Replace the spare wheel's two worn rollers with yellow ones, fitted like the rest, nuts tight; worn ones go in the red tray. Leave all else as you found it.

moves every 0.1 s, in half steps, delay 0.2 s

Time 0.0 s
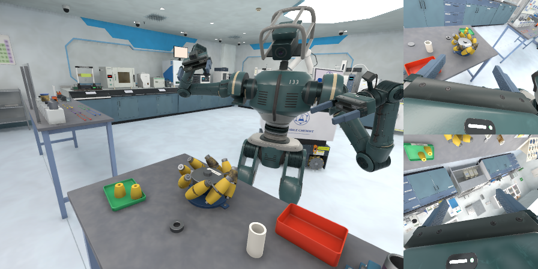C518 R493503447491547412593472475110e477524550 L601532407408539501498493600110e676578426

hold
R500494500e500494500 L500494500
R500482500e500482500 L500482500e500482500
R500466500e501462502 L500466500e501466497
R500452500e502442510 L500452500e501454493
R500448500e503436512 L500450500e499452494
R500454500e502446506 L500454500e498456496
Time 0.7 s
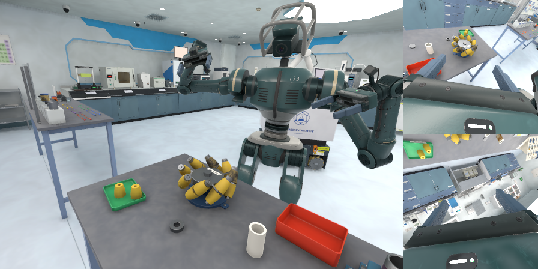C518 R493497447491547412593472475110e477520550 L601526407408539501498493600110e676574425

R500460500e500458500 L500460500e500460500
R499470498e497480488 L500470500e499468509
R502484499e495500485 L500484500e499482513
hold
hold
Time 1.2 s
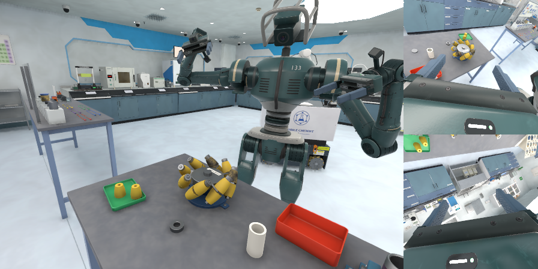C518 R493486447491547412593472475110e477507551 L601515407408539501498493600110e676562424

hold
hold
hold
L500500500 B499501498
B499504493
R500500500 B498508488
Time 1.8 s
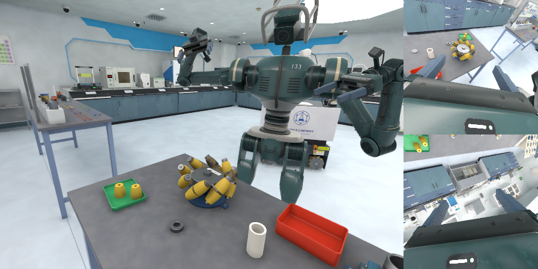C518 R493486448491547412593472475110e477508550 L601515407408539501498493600110e676562426

B496512483
B495515478
B494518474
B493520470
B493523465
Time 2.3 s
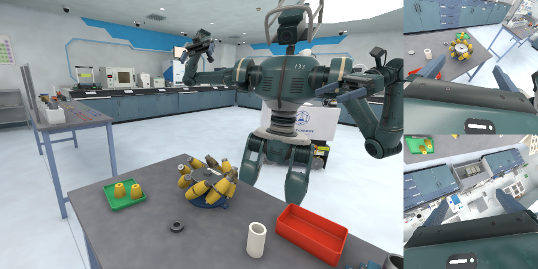C518 R495486453485547413591472470110e485508556 L601515406408539507504493600110e677562421

B492526461
B491529457
B491531453
B491533451
B490535448
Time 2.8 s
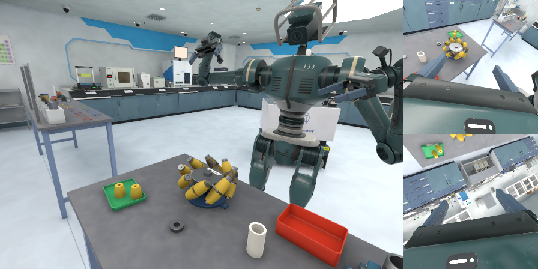C518 R503486467473547416586472457110e506508569 L601515405410539520519493598110e678562409

B489537446
B489538443
B489539442
B489538443
B489539441
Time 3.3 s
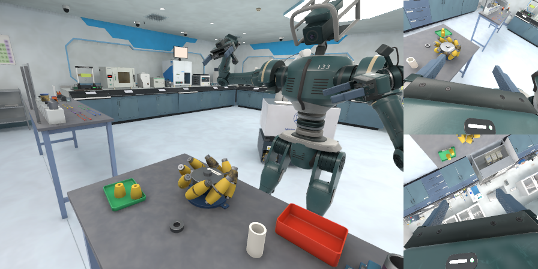C518 R517486483456547423575472440110e540508582 L600515403416539538538493592110e676562391

B489539442
B488540442
B489539443
B489537444
B490536446
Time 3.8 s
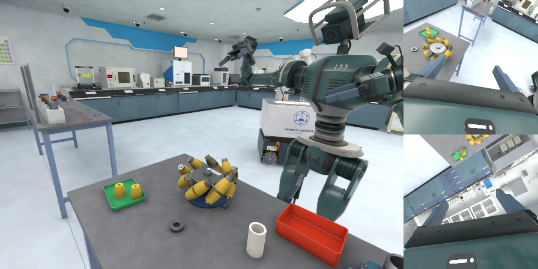C518 R536486497440547435560472425110e580508589 L599515400427539556558493581110e670562373

B490535448
B490533451
B491531454
B491528457
B492526460
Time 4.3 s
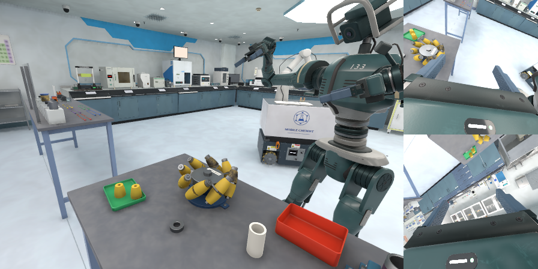C518 R555486506429547448544472414110e617508587 L597515399439539569573493568110e661562357

B493524464
B494521469
B494518473
B495514478
B496511483
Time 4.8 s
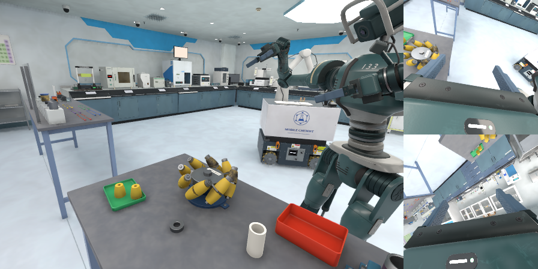C518 R569486510422547459531472409110e643508581 L596515398450539577582493557110e653562347

B497508488
B498505493
hold
hold
R497508493497500497460e492498497
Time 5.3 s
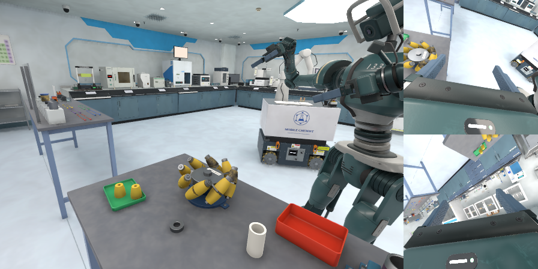C518 R574486511420547463527472408110e653508578 L595515398453539579584493553110e650562344

R491516480493502494460e487504499
R486530462486504488460e466514493
R481544445479506483460
R474556430476506480460
R470564421474508476460
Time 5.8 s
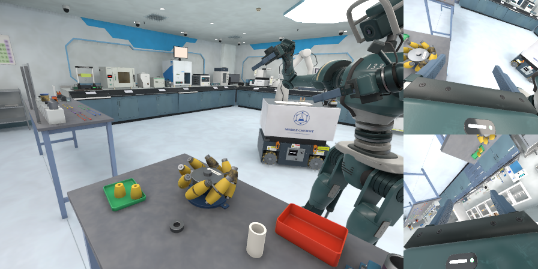C518 R572491506423550460523463410082e650509577 L595515398453539579584493553110e650562344

R471566419474508474465
R471564419474508474500
R471566419476510474500
R471566419476510474500
R472564420477510471500
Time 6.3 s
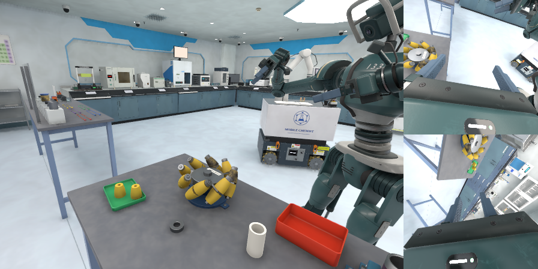C518 R564508484432556453505439421037e628522566 L595515398453539579584493553110e650562344

R470566421477512471500
R470566421477512473500
R471566419479512472500
R471566419478512470500
R471566419478512470500
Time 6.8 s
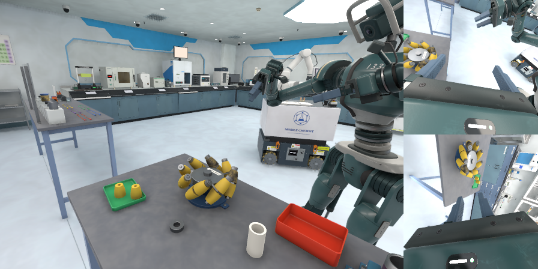C518 R556527462442562447478426437034e615534549 L595515398453539579584493553110e650562344

R472566420481512471500
R471566419482514469500
R470564421482514469500
R470566421485514470500
R472566420485514470500
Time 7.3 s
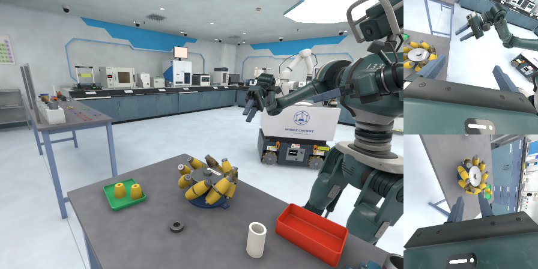C518 R548545439455567441450426455034e608545528 L595515398453539579584493553110e650562344

R472564420485514470500
R471564423487514469500
R472558429488514472500
R477548442491510480500
R483536460494508485500
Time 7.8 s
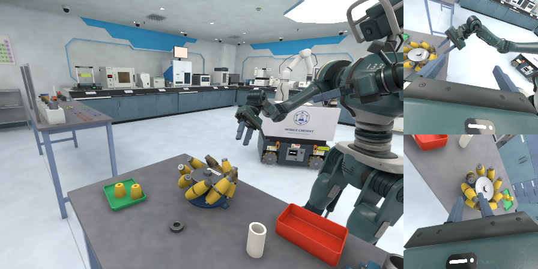C518 R540563417467570437425440472034e606549507 L595515398453539579584493553110e650562344

R488522477
R493510490
R497504497
hold
hold
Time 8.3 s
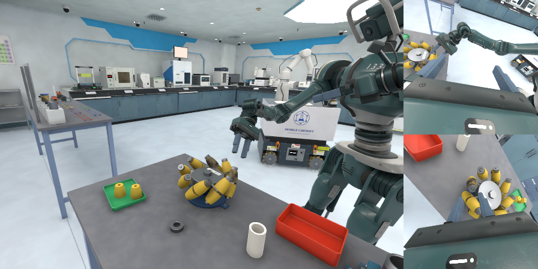C518 R537570409471571436418447478034e605548496 L595515398453539579584493553110e650562344

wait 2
R498502496
R497506493
R493510488499500498500
R490516482
R489520479498498501500
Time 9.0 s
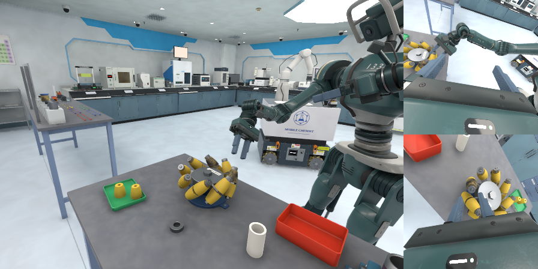C518 R536571408471571436418447478034e605547495 L595515398453539579584493553110e650562344

R489522474498498501500
R488522477
R491520480
R493516483
R494512487
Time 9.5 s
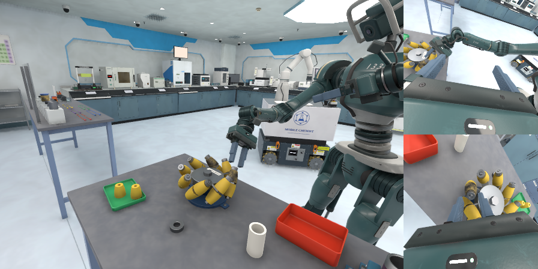C518 R533577402472570435418447478034e605545488 L595515398453539579584493553110e650562344

R497510493
R498506494
hold
hold
R501500502500500500476
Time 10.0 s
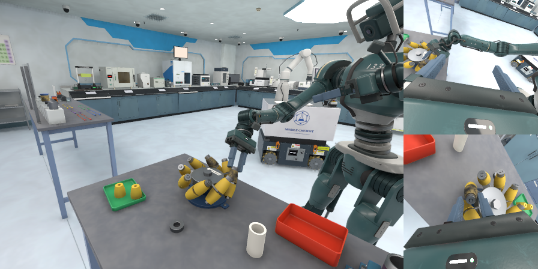C518 R532579399472570435418447478034e604544484 L595515398453539579584493553110e650562344

hold
hold
hold
hold
hold
hold
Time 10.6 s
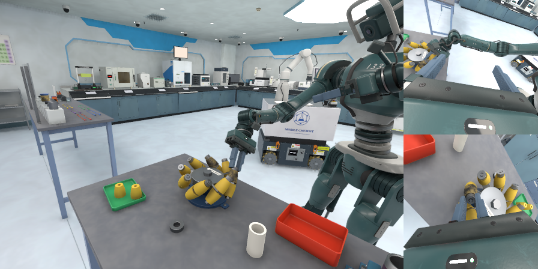C518 R532579399472570435418447478021e604544484 L595515398453539579584493553110e650562344

hold
R500500500507482517500
R500500500515462535500
R500500500523444553500
R500500500528430564500
R500500500531424572500
R500500500532420575500
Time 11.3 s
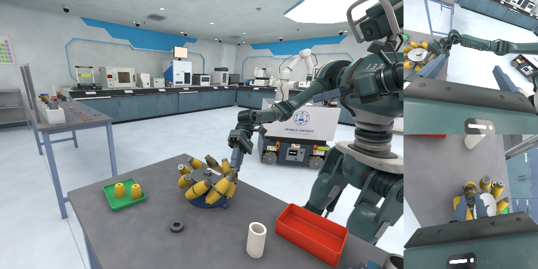C518 R532579399472570435448431449020e603543485 L595515398453539579584493553110e650562344

R500500500532420573500
R499498498532422573500
R499498498532422573500
R499498498531424572500
R499498498531424572500
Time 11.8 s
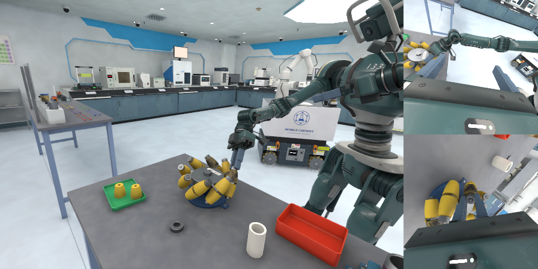C518 R532579399472570435536445425019e601539488 L595515398453539579584493553110e650562344

R499498498530422574500
R499498498530422574500
R499498498531424572500
R499498498531422572500
R499498498531422572500
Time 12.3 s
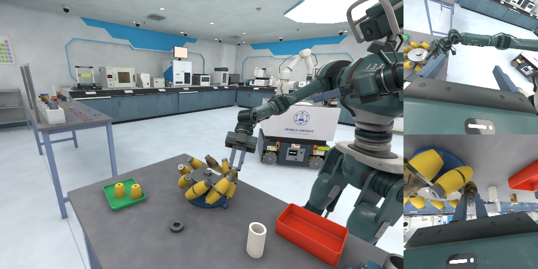C518 R532579399472571435596517477019e599536490 L595515398453539579584493553110e650562344

R499498498530422574500
R499498498529422572500
R499498498531422572500
R499498498531422572500
R499498498529422572500
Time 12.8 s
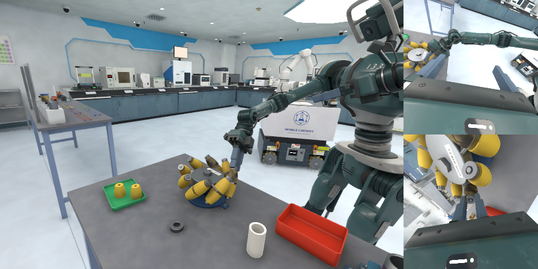C518 R532579399472571435552568551019e597533491 L595515398453539579584493553110e650562344

R499498498528426571500
R499498498524436560500
R499498498517452545500
R499498498508474525500
hold
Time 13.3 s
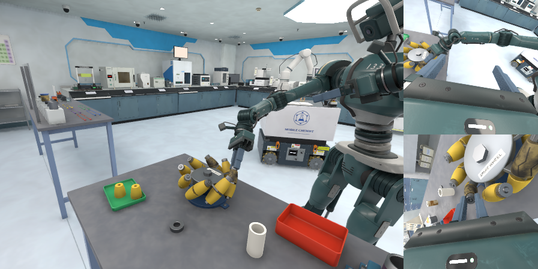C518 R532579399472571435467556576019e596531491 L595515398453539579584493553110e650562344

hold
R499498498498500501510
hold
hold
hold
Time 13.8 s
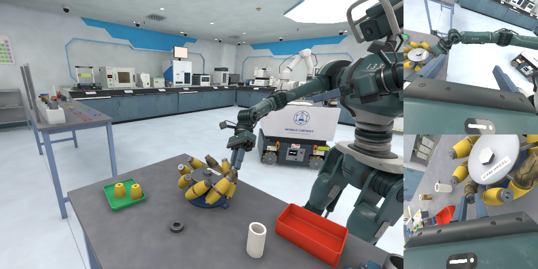C518 R532579399472571435457551574024e596531491 L595515398453539579584493553110e650562344

R501502502498506494500
R501502502489528474500
R500502500479552452500
R500500500473566438500e506512498
R500500500471574432500
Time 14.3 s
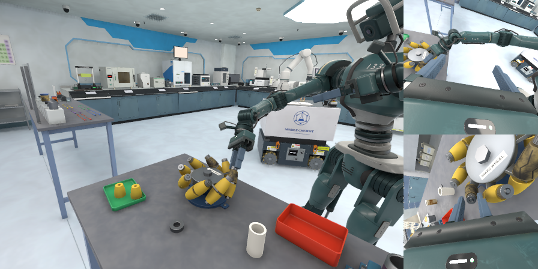C518 R532579399472570435476561576029e596531491 L595515398453539579584493553110e650562344

R500500500469578428500
R500500500467576429500
R500500500467576429500
R500500500469578428500
R500500500469578428500
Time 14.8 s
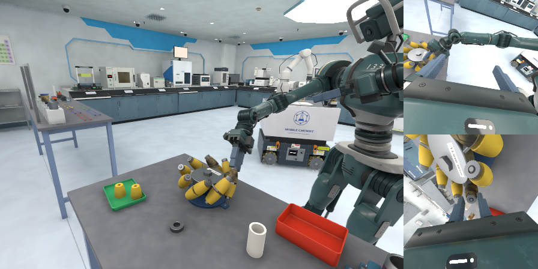C518 R532579399472570435565564540029e598534491 L595515398453539579584493553110e649562344

R500500500469578428500
R500500500469578428500
R500502500469578428500
R500502500467578429500
R500500500467578429500e510516493
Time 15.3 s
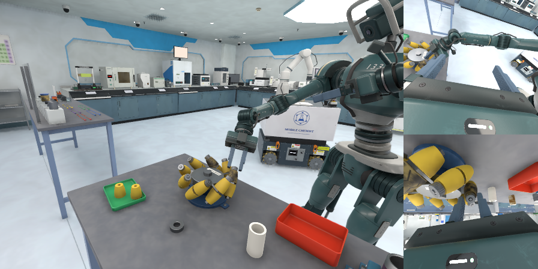C518 R532579399472570435594505465029e599536490 L595515398453539579584493553110e649562344

R500500500468578427500
R500500500468578427500
R500500500469578428500
R500500500469578428500
R500500500469576428500
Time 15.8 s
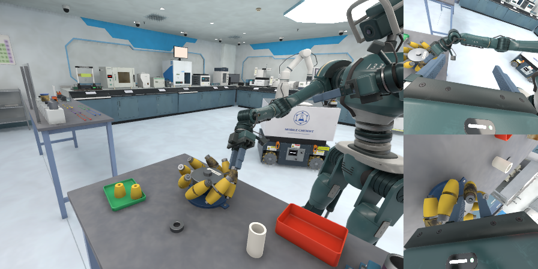C518 R532579399472570435529441424029e601539488 L595515398453539579584493553110e650562344

R500500500467578429500
R502500499469578428500
R502500499469576428500
R500500500471572432500
R500502500475564441500
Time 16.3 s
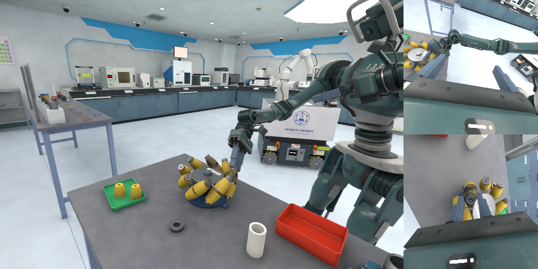C518 R532579399472570435436435458029e603542486 L595515398453539579584493553110e650562344

R500500500486538467500
R500500500495512489500
R498500501499502498500
R500500500500500500480
hold
